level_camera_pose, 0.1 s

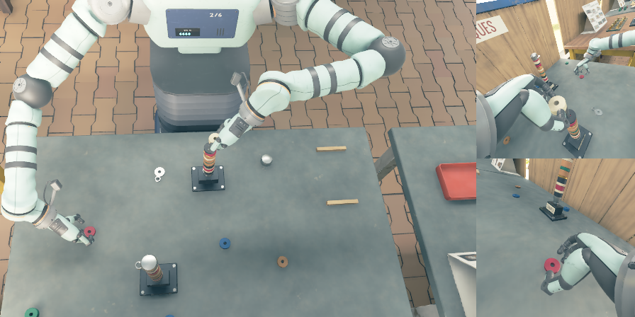R -311 1124 300, 38 88 28, 59 0 -81, 25, tips 13 14 90, 13 66 91, 5 37 62. L 24 873 465, -42 88 19, 42 0 91, 17, tips 14 -19 91, 14 -58 92, 5 -38 53. Base. Camera 1142, 9 90 43, 100 -10 0
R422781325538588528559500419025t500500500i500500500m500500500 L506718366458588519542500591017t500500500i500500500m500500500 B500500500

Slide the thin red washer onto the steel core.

R423784324538588528558500419026t500499500i500501500 L504719367457588519542500591001t500495498i501508497
